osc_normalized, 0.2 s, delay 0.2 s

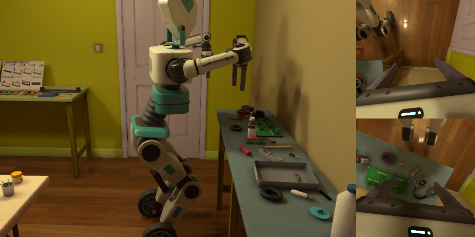R 440 7 205, 0 0 -100, 0 100 0, 128. L 366 487 193, 0 0 -100, 0 100 0, 128. Base. Camera -231 -1839 608, 16 94 -30, 99 -17 1

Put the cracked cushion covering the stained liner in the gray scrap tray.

[0.000, 0.000, 0.000, 0.000, 0.000, 0.000, -1.00, 0.003, -0.002, -0.002, 0.000, 0.000, 0.000, -1.00, -0.002, 0.000, 0.001]
